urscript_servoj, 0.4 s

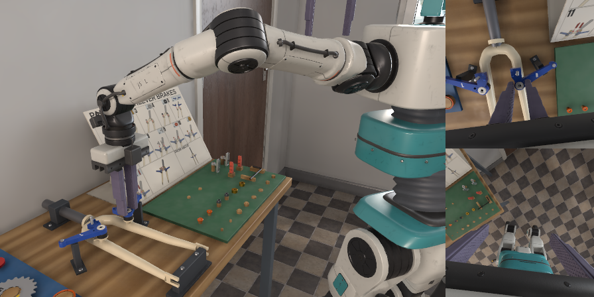R joints 150 -8 -115 61 -24 98 -120, 365 72 470, 0 0 -100, 0 -100 0, 128. L joints 52 112 -86 77 113 -64 0, 169 726 89, 0 0 -100, 65 -76 0, 23. Torso joints 386. Base. Camera -550 754 513, 87 -32 -37, -34 -94 1
servoj([2.6151, -0.1459, -1.9995, 1.0600, -0.4207, 1.7067, -2.0982]) # right
rq_move(0) # right
servoj([0.9036, 1.9613, -1.4938, 1.3399, 1.9682, -1.1093, 0.0011]) # left
rq_move(210) # left
set_torso([0.386])
set_base([0.000, 0.000, 0.0000])

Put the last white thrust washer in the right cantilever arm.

servoj([0.8915, 2.0065, -1.4294, 1.3952, 1.9533, -1.1553, 0.0687]) # left
